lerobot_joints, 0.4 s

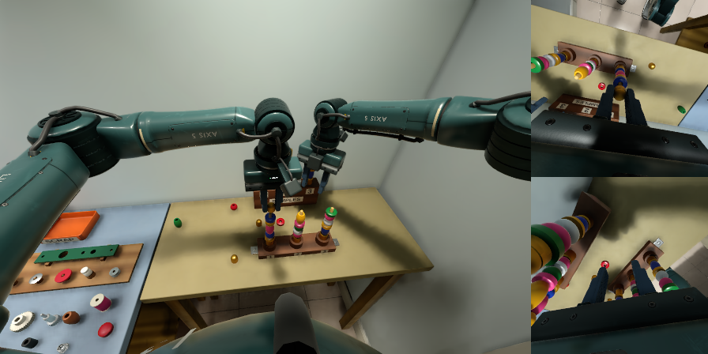R joints 100 15 -115 65 -65 76 73, 549 -83 932, -9 5 -99, -49 -87 0, 40. L joints 89 21 -87 100 -90 93 -89, 424 29 973, 0 0 -100, -21 98 0, 20. Torso joints 393. Base. Camera 113 9 1329, 75 8 -65, 11 -99 0
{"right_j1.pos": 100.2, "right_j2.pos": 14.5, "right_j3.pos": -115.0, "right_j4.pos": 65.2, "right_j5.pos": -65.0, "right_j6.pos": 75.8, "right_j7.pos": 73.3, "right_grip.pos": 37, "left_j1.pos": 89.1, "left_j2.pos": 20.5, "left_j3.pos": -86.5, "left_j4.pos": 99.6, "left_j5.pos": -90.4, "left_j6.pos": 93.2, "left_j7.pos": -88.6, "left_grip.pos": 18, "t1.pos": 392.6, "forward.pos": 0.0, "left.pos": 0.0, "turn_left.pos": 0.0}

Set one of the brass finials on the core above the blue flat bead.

{"right_j1.pos": 100.2, "right_j2.pos": 14.5, "right_j3.pos": -115.0, "right_j4.pos": 65.2, "right_j5.pos": -65.0, "right_j6.pos": 75.8, "right_j7.pos": 73.3, "right_grip.pos": 37, "left_j1.pos": 87.3, "left_j2.pos": 20.8, "left_j3.pos": -87.9, "left_j4.pos": 100.0, "left_j5.pos": -92.5, "left_j6.pos": 91.5, "left_j7.pos": -88.5, "left_grip.pos": 0, "t1.pos": 392.6, "forward.pos": 0.1, "left.pos": 0.1, "turn_left.pos": 0.0}
